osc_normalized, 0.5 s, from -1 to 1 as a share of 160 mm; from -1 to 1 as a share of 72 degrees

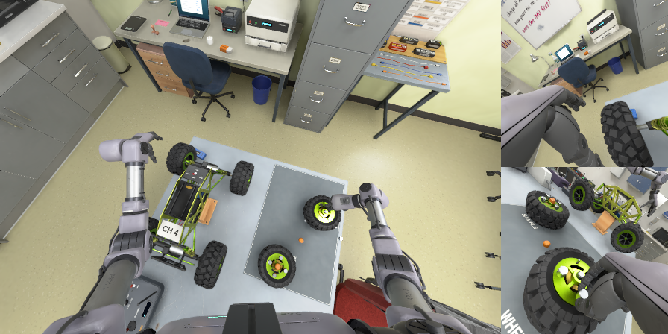R 318 -444 858, -1 -1 -100, 5 100 -1, 10, tips 15 34 124, 22 60 126, 5 58 125, -12 41 57, -27 39 53. L 593 424 1073, 0 0 -100, -100 0 0, 96, tips 15 12 123, 26 -105 124, 5 -106 125, -16 -106 122, -40 -102 103. Base. Camera 216 -2 1773, 36 -1 -93, -4 -100 0

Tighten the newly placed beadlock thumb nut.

[0.000, 0.009, -0.007, -0.006, 0.007, -0.774, 1.00, 0.000, 0.000, 0.000, 0.000, 0.000, 0.000, 0.000, 0.000, 0.000, -0.001, 0.005, -0.010, 0.000, 0.000, 0.000, 0.000, 0.000, 0.000, 0.000, 0.000, 0.000, -1.00, 0.000, 0.000, 0.000, 0.000, 0.000, 0.000, 0.000, 0.000, 0.000, 0.000, 0.000, 0.000, 0.000, 0.000, 0.000, 0.000, 0.000, 0.000]
